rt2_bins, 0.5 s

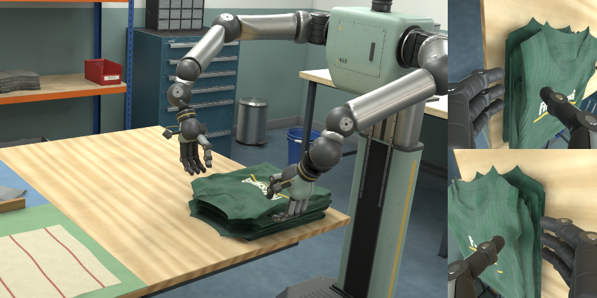R 651 -97 111, -3 59 -81, 4 -81 -59, 45, tips 0 -32 145, 23 30 147, 0 31 147, -23 30 147. L 637 231 114, 3 -59 -81, 5 -81 59, 44, tips 0 32 145, 23 -31 147, 0 -30 147, -23 -30 146. Base. Camera 1626 1265 733, -58 -75 -32, -80 59 8

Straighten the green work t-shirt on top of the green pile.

0 128 129 145 128 128 128 163 128 128 128 128 128 128 128 128 128 128 128 128 128 126 145 128 128 128 164 128 128 128 128 128 128 128 128 128 128 128 128 128 128 128
